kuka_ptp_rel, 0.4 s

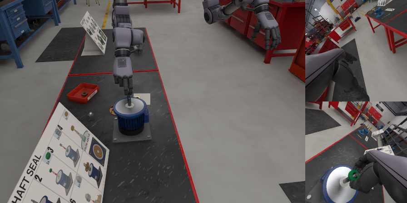R joints 10 5 90 -3 -64 13, 540 -327 1026, -1 0 -100, 98 -20 0, 30, tips 14 25 124, 23 70 125, 5 69 125, -12 43 56, -28 40 51. L joints 14 12 109 11 -86 4, 532 326 1150, 0 0 -100, -100 0 0, 96, tips 15 12 123, 26 -105 124, 5 -106 125, -16 -106 122, -40 -102 103. Torso joints 699. Base. Camera 1353 -480 1520, -79 25 -56, 31 95 -1

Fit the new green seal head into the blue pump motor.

R: PTP_REL {A1 0.07, A2 0.43, A3 -0.66, A4 0.41, A5 0.58, A6 0.02}
R: GRIP(15.3)
L: PTP_REL {A1 -0.01, A2 -0.06, A3 0.01, A4 -0.04, A5 0.00, A6 -0.01}
